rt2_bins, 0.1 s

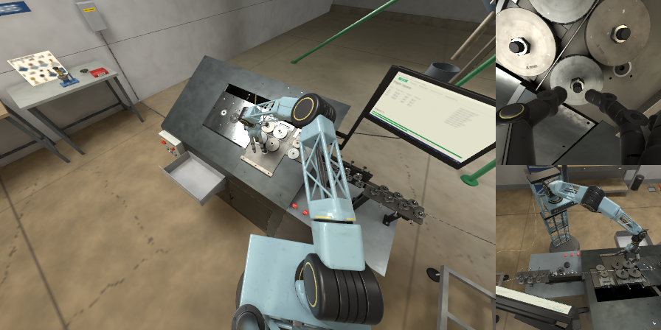R 923 286 1104, 41 -25 -88, -91 -15 -38, 26, tips 0 -29 175, 30 122 159, 0 20 176, -30 121 160. Base. Camera 14 216 1940, 60 10 -80, 16 -99 0

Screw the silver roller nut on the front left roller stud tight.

0 129 128 126 128 128 128 195 128 128 128 128 128 128 128 128 128 128 128 128 128 128 128
